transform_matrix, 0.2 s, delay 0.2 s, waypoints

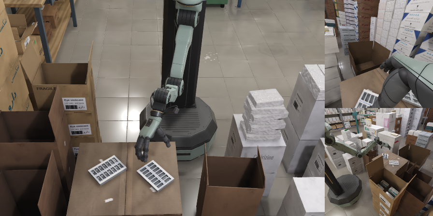R 823 -197 746, 39 24 -89, 63 -77 6, 115, tips 19 -18 145, 27 131 146, 5 131 147, -16 132 142. Camera 1915 -251 1961, -76 5 -65, 4 100 3
matrix: 0.673 0.631 0.385 0.823 0.585 -0.773 0.245 -0.197 0.452 0.060 -0.890 0.746; gripper: 0.115; thumb: 0.019 -0.018 0.145; index: 0.027 0.131 0.146; middle: 0.005 0.131 0.147; ring: -0.016 0.132 0.142

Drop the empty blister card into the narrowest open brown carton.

matrix: 0.673 0.632 0.384 0.823 0.587 -0.773 0.241 -0.197 0.449 0.063 -0.891 0.704; thumb: 0.020 -0.018 0.145; ring: -0.016 0.132 0.143
